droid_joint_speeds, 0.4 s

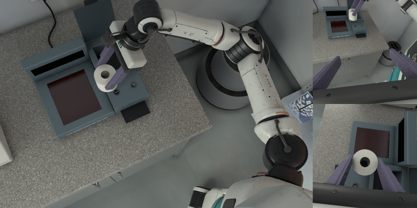R joints 74 61 -47 91 -89 91 -16, 549 -325 192, 36 34 -87, 69 -72 0, 62. L joints 73 47 -12 144 -68 88 48, 270 73 328, 30 -76 -58, -82 -51 25, 128. Torso joints 390. Camera 330 -22 1059, 6 -30 -95, -94 -33 5

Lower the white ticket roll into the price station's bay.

[0.07, -0.04, 0.00, -0.70, -0.02, 0.10, -0.70, 0.59, 0.00, 0.00, 0.00, 0.00, 0.00, 0.00, 0.00, 0.00, 0.000]
